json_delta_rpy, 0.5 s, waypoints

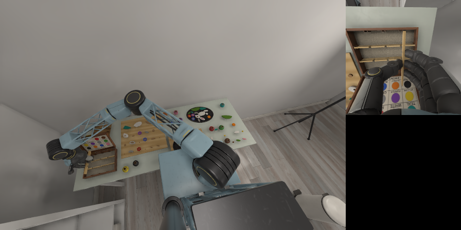R 297 761 119, -1 11 -99, 4 99 11, 0, tips 0 -12 175, 30 9 177, 0 9 178, -30 10 177. Base. Head -12 57. Camera 9 190 990, 53 -11 -84, -20 -98 0

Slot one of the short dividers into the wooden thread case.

{"arm": {"position": {"x": -2.3, "y": 1.3, "z": -47.8}, "rotation": {"roll": 0.1, "pitch": -0.1, "yaw": 3.7}, "thumb": {"thumb_x": 0.0, "thumb_y": 27.5, "thumb_z": -15.6}, "index": {"index_x": 0.0, "index_y": -14.1, "index_z": -6.7}, "middle": {"middle_x": 0.0, "middle_y": -17.3, "middle_z": -8.3}, "ring": {"ring_x": 0.0, "ring_y": -14.1, "ring_z": -6.7}}}
